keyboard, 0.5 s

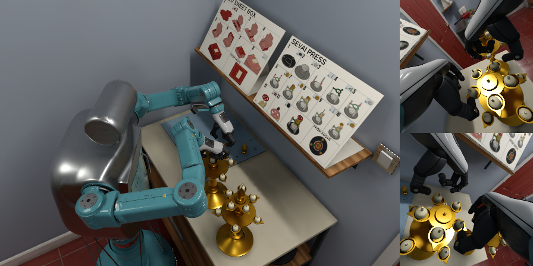R 46 1019 873, 2 99 13, 99 -1 -11, 31, tips 15 15 107, 16 79 107, 6 43 73. L 84 1019 958, -8 99 -9, -74 0 67, 31, tips 16 -15 107, 16 -79 107, 6 -43 73. Base. Camera 1347, 0 71 71, 100 1 0

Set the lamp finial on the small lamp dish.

R> r18 x1 middle 0 0 1 L> r18
